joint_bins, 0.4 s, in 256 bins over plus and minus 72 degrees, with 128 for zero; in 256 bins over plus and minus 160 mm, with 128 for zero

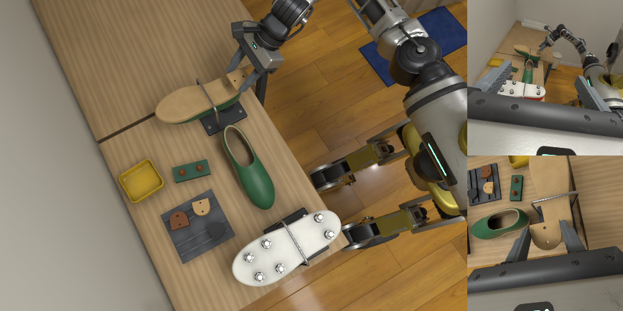R joints 77 87 -52 122 -93 79 26, 428 -352 190, 58 10 -81, 17 -99 0, 51. L joints 86 60 -27 85 -37 90 -29, 376 244 445, 6 -97 -22, -100 -7 1, 110. Torso joints 311. Base. Camera 561 39 931, -7 -27 -96, -94 34 -2

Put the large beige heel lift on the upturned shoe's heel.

124 145 125 131 136 117 117 94 128 128 128 128 128 128 128 255 128 128 128 128
